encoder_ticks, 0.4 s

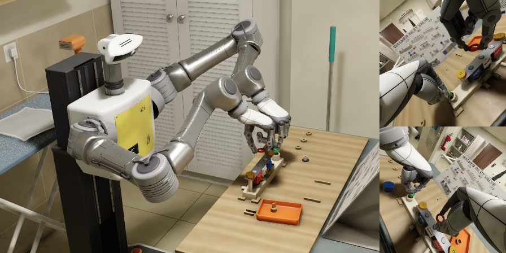R joints 84 44 -51 121 66 -90 64, 597 -8 141, 4 2 -100, 90 44 4, 11, tips 15 30 134, 17 68 136, 7 47 74, -11 45 66. L joints 108 69 -95 133 63 -61 85, 598 124 96, 7 -2 -100, -97 22 -7, 0, tips 17 -43 134, 18 -58 135, 7 -48 68, -11 -47 60. Torso joints 532. Base. Camera 1184 -1477 954, -45 79 -42, 88 47 -6
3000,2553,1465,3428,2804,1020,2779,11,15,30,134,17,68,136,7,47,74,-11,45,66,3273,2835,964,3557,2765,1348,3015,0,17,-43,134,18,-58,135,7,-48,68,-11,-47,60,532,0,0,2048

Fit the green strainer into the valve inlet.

3000,2553,1465,3428,2804,1020,2779,0,16,35,133,17,64,134,7,47,75,-11,45,66,3268,2834,963,3562,2756,1346,3022,0,17,-49,132,19,-50,133,7,-48,68,-11,-47,60,532,0,0,2048
